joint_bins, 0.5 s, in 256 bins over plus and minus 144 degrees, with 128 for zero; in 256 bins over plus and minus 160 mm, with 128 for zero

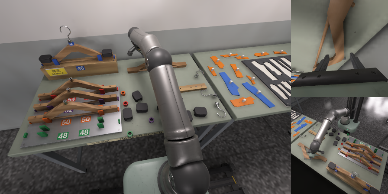R joints -4 60 7 47 -33 66 -102, 789 -5 66, 22 -37 -90, 86 51 0, 65. Torso joints 422. Base. Camera 7 138 626, 61 -10 -79, -16 -99 0

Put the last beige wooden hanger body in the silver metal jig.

129 130 128 127 128 127 128 151 128 128 128 128
